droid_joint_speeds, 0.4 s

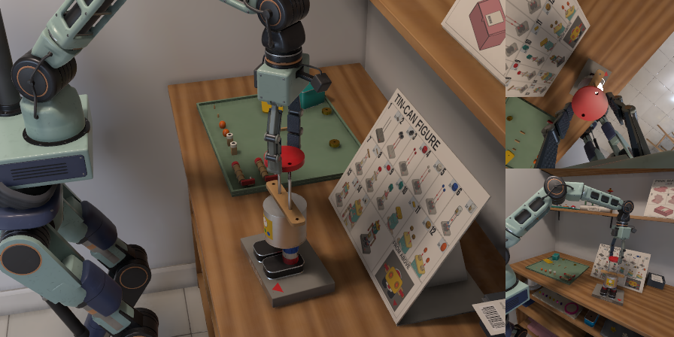R joints 26 38 -27 65 16 81 -14, 472 -386 279, -1 1 -100, -60 -80 0, 74. Torso joints 344. Base. Camera 222 -1551 1012, 14 83 -54, 98 -18 -4

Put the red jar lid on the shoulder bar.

[0.00, 0.00, 0.00, 0.03, 0.00, -0.03, 0.00, 0.53, 0.000, 0.000, 0.000, 0.000]
